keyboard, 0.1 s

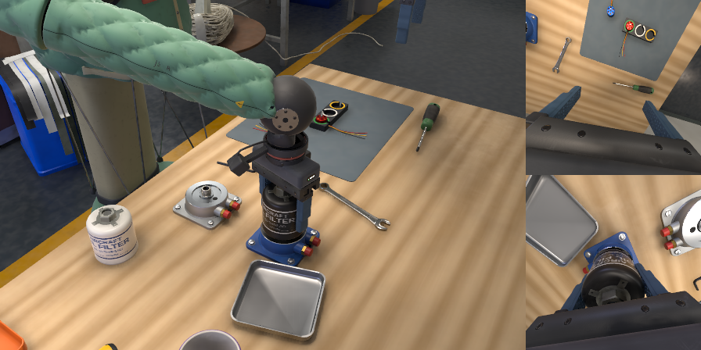R 33 553 621, 0 100 0, -68 0 73, 74. L 285 335 917, 0 100 0, 46 0 89, 110. Camera 624, 0 61 80, 100 1 0

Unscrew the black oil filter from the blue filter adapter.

R> q12 x10
